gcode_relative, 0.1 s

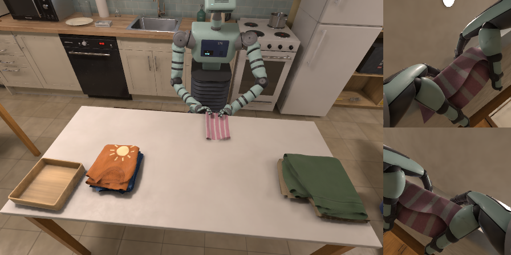R 579 -32 808, 91 35 -21, 20 8 98, 81, tips 12 -11 103, 18 89 104, 3 89 106. L 587 31 798, 90 -38 -20, -19 8 -98, 81, tips 12 10 103, 18 -88 105, 3 -90 105. Base. Camera 1496 -134 1610, -72 0 -70, -3 100 2

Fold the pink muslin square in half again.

T1 G91 G1 X-1.0 Y-0.1 Z0.3
T1 M100 (thumb) -0.1 1.5 0.8
T1 M100 (middle) 0.0 -1.2 0.0
T2 G91 G1 X-2.0 Y-0.2 Z0.5
T2 M100 (thumb) -0.1 -1.0 -0.2
T2 M100 (index) 0.0 2.4 0.1
T2 M100 (middle) -0.1 0.9 -0.2
